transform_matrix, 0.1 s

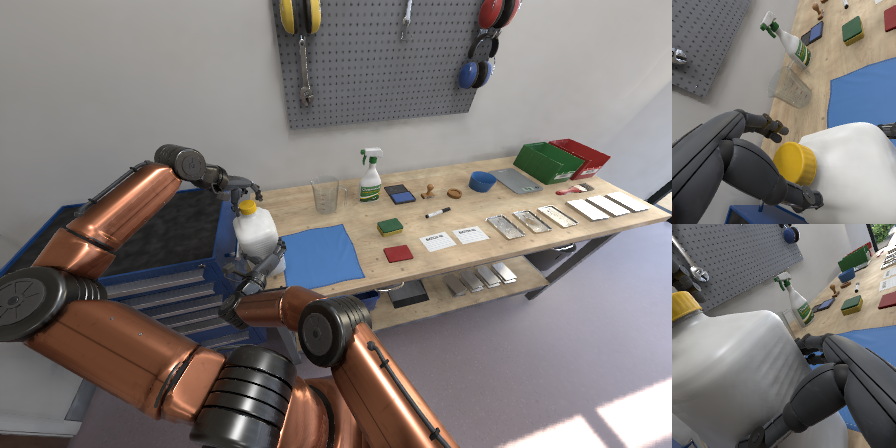R 321 478 147, 50 85 -14, 86 -51 0, 81, tips 13 -20 98, 18 97 99, 3 98 100, -11 97 99. L 354 526 272, 1 -1 -100, -100 -2 -1, 70, tips 13 2 104, 20 -80 106, 5 -81 105, -8 -34 55. Camera 50 42 697, 61 37 -70, 52 -86 0
right matrix: 0.073 0.862 0.502 0.321 0.123 -0.507 0.853 0.478 0.990 0.000 -0.143 0.147; gripper: 0.081; thumb: 0.013 -0.020 0.098; index: 0.018 0.097 0.099; middle: 0.003 0.098 0.100; ring: -0.011 0.097 0.099
left matrix: 0.016 -1.000 0.008 0.354 -1.000 -0.016 -0.007 0.526 0.007 -0.008 -1.000 0.272; gripper: 0.070; thumb: 0.013 0.002 0.104; index: 0.020 -0.080 0.106; middle: 0.005 -0.081 0.105; ring: -0.008 -0.034 0.055

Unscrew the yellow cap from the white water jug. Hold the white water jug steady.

right matrix: 0.073 0.866 0.494 0.320 0.122 -0.499 0.858 0.479 0.990 -0.003 -0.142 0.147; thumb: 0.011 0.001 0.105; index: 0.017 0.078 0.105; middle: 0.003 0.089 0.102; ring: -0.010 0.089 0.101
left matrix: -0.416 -0.909 0.002 0.354 -0.909 0.416 -0.006 0.528 0.005 -0.004 -1.000 0.272; gripper: 0.069; index: 0.020 -0.081 0.106; middle: 0.006 -0.081 0.105; ring: -0.008 -0.034 0.054
